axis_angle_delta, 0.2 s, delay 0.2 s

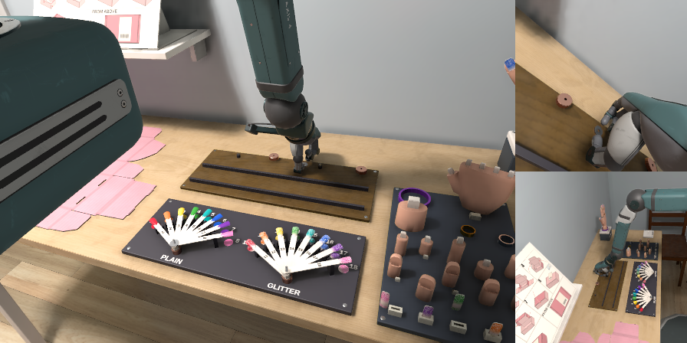R 636 -83 803, 2 0 -100, 99 -17 2, 12, tips 18 28 106, 17 66 108, 6 43 74. Base. Camera -45 -256 1273, 76 33 -56, 34 -93 -9

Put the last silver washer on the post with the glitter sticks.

position: 0.0 0.0 0.0; rotation: -0.81 -0.41 -0.43 0.1; gripper: 0.3; thumb: 0.0 0.5 0.0; index: 0.1 -0.9 0.0; middle: 0.0 0.0 0.0
base: 0.0 0.0 0.0
